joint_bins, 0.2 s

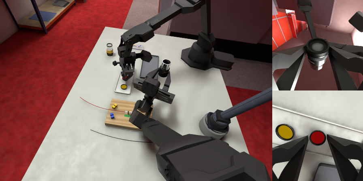R joints 42 33 81 0 66 -164, 420 -145 20, -1 -1 -100, 45 -89 0, 36. L joints 57 36 103 136 77 -151, 252 -74 171, -20 -94 29, 98 -20 0, 37. Camera 270 367 552, 11 -64 -76, -96 -27 9

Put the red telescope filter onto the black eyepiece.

128 128 128 128 128 128 80 128 128 128 128 128 128 104
